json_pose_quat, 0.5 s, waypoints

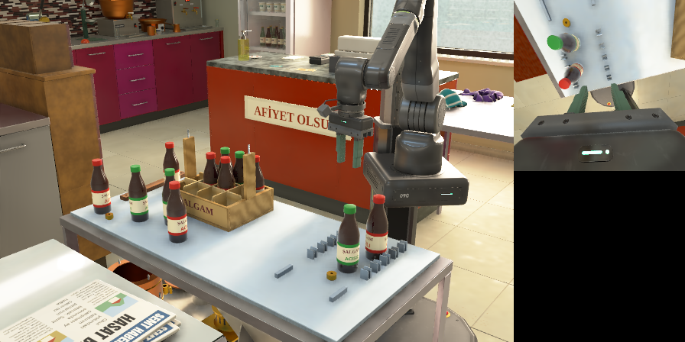R 356 -283 256, -1 0 -100, -81 -58 1, 43. Base. Camera 1703 -574 724, -94 4 -34, 5 100 -2
{"arm": {"position": [0.356, -0.283, 0.256], "rotation": [0.002, 0.889, -0.458, -0.003], "gripper": 0.043}, "base": [0.000, 0.000, 0.000]}

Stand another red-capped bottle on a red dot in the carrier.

{"arm": {"position": [0.424, -0.222, 0.228], "rotation": [0.001, 0.878, -0.478, -0.002]}, "base": [0.000, 0.000, 0.001]}
